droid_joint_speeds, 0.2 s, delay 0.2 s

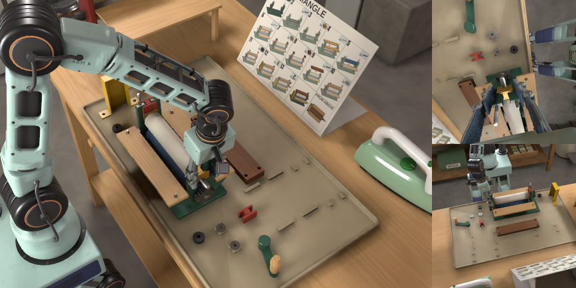R joints 0 9 -18 122 16 53 62, 389 -61 155, 1 18 -98, -100 0 -1, 50. Torso joints 368. Base. Camera -9 -695 1112, 37 55 -75, 83 -56 0

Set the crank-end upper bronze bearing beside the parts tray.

[0.00, 0.00, 0.00, 0.00, 0.00, 0.00, 0.00, 0.93, 0.000, 0.000, 0.000, 0.00]
